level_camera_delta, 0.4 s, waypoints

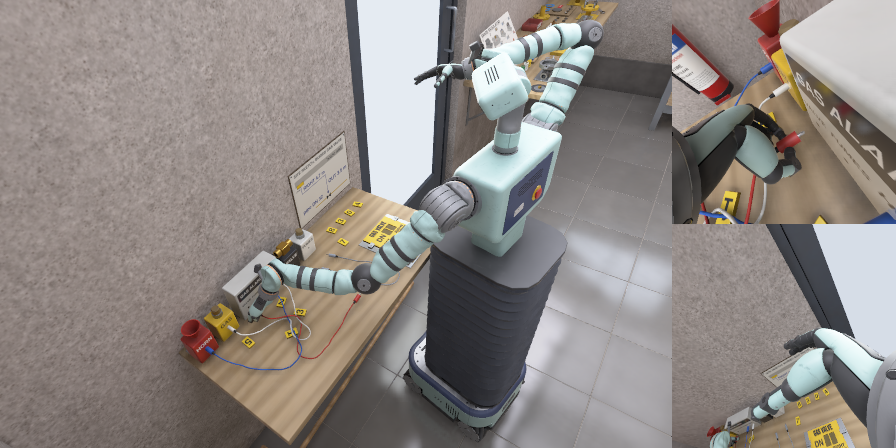R 214 595 1260, -84 23 -49, -46 16 87, 81, tips 13 -10 103, 18 89 104, 3 90 105. L -393 1152 836, -15 95 28, 55 -15 82, 5, tips 16 -26 90, 16 -48 92, 5 -38 53. Base. Camera 1186, -8 67 73, 99 11 0

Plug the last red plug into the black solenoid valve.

R500500500500500500500 L505500497500500500495t500497499i501503498m500501501 B500500500
